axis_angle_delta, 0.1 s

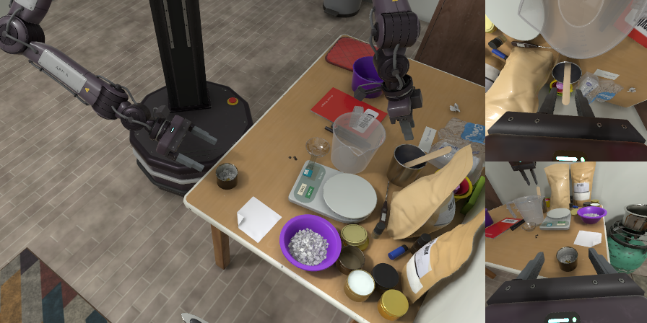R 479 40 106, 42 82 -38, 89 -46 0, 88. L 551 562 190, 24 42 -87, -88 47 -2, 35. Camera 1148 33 918, -61 10 -79, 16 99 0

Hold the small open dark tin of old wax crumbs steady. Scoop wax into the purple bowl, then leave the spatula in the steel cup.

right position: -0.1 -0.1 0.4; rotation: 0.76 0.15 0.63 0.2
left position: 0.0 -0.1 0.5; rotation: 0.14 0.81 0.57 0.2
